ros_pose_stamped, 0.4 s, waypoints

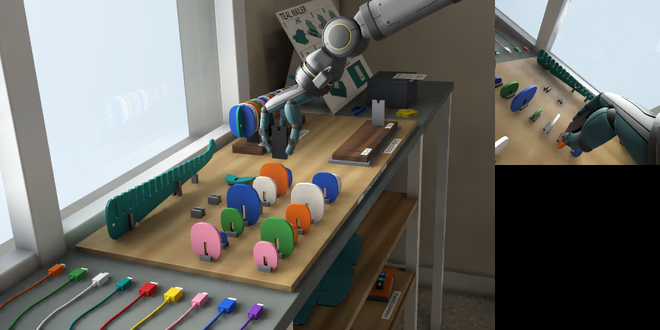R 551 52 111, 1 17 -99, 100 -1 0, 13, tips 13 21 104, 12 56 105, 5 37 53. Base. Camera 131 1017 457, 42 -84 -34, -90 -43 -6
pose: {position: {x: 0.5509, y: 0.0522, z: 0.1105}, orientation: {x: -0.708, y: -0.701, z: -0.062, w: 0.058}}
gripper: {position: 0.0132}
thumb: {thumb_x: 0.0127, thumb_y: 0.0210, thumb_z: 0.1042}
index: {index_x: 0.0124, index_y: 0.0562, index_z: 0.1051}
middle: {middle_x: 0.0055, middle_y: 0.0374, middle_z: 0.0529}
base: {forward: 0.0000, left: 0.0000, turn_left: 0.000}

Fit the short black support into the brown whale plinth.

pose: {position: {x: 0.4822, y: -0.0392, z: 0.0955}, orientation: {x: -0.705, y: -0.698, z: -0.090, w: 0.092}}
gripper: {position: 0.0001}
thumb: {thumb_x: 0.0138, thumb_y: 0.0363, thumb_z: 0.1005}
index: {index_x: 0.0143, index_y: 0.0419, index_z: 0.1010}
middle: {middle_x: 0.0055, middle_y: 0.0374, middle_z: 0.0528}
base: {forward: 0.0001, left: -0.0001, turn_left: -0.001}
